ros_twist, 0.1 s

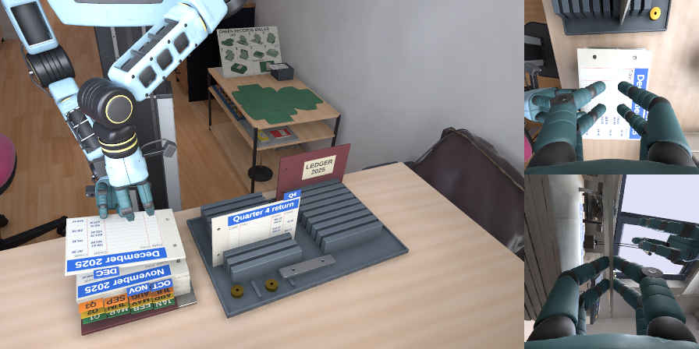R 465 -50 876, 99 12 12, -13 12 98, 0, tips 18 -8 129, 19 6 131, -19 6 130, -19 -8 130. L 524 9 943, -1 9 -100, 99 14 0, 15, tips 19 16 131, 19 -16 131, -19 -16 131, -19 16 131. Base. Camera 1111 73 1438, -77 23 -59, 25 97 6

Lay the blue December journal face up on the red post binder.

right_twist: {linear: {x: -0.001, y: -0.003, z: -0.043}, angular: {x: 0.00, y: 0.00, z: 0.00}}
right_gripper: {position: 0.001}
right_thumb: {thumb_x: 0.000, thumb_y: 0.000, thumb_z: 0.000}
right_index: {index_x: 0.000, index_y: 0.000, index_z: 0.000}
right_middle: {middle_x: 0.000, middle_y: 0.000, middle_z: 0.000}
right_ring: {ring_x: 0.000, ring_y: 0.000, ring_z: 0.000}
left_twist: {linear: {x: 0.000, y: 0.003, z: 0.000}, angular: {x: 0.00, y: 0.00, z: 0.00}}
left_gripper: {position: 0.015}
left_thumb: {thumb_x: 0.000, thumb_y: 0.000, thumb_z: 0.000}
left_index: {index_x: 0.000, index_y: 0.000, index_z: 0.000}
left_middle: {middle_x: 0.000, middle_y: 0.000, middle_z: 0.000}
left_ring: {ring_x: 0.000, ring_y: 0.000, ring_z: 0.000}
cmd_vel: {linear: {x: 0.000, y: 0.000}, angular: {z: 0.00}}
